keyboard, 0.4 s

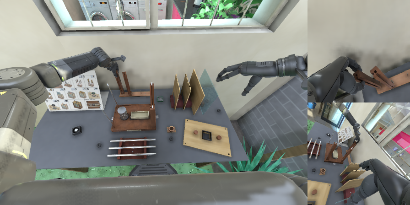R 331 339 331, -17 98 12, -82 -21 53, 96, tips 15 -12 123, 21 106 124, 4 106 125, -13 107 122, -28 104 102. L -257 493 601, -1 100 5, 13 5 -99, 27, tips 15 -26 124, 23 -68 125, 6 -68 125, -10 -40 66, -22 -39 60. Base. Head -2 54. Camera 713, 0 81 59, 100 0 0

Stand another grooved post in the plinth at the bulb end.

L> x11 thumb 0 -2 0 index 0 5 0 middle 0 6 0
